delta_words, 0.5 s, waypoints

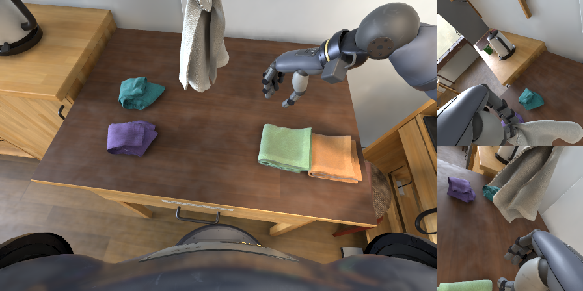R 139 388 334, -8 99 -8, -74 -1 67, 30, tips 15 24 124, 21 69 125, 4 70 125, -12 68 122, -28 71 110. L -36 184 414, 0 100 0, 94 0 -34, 1, tips 8 -38 124, 20 -51 125, 5 -59 125, -12 -49 121, -28 -51 110. Base. Head 0 62. Camera 1347, 0 88 47, 100 0 0

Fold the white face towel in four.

R left 13 up 4 near 9 tipnear 9 cw 14 tipleft 9 close 10t500504500i500496500m500496500r500498500l500498500 L right 0 close 1t511466483i500518492m500509496r500500500l500500500 B500500500
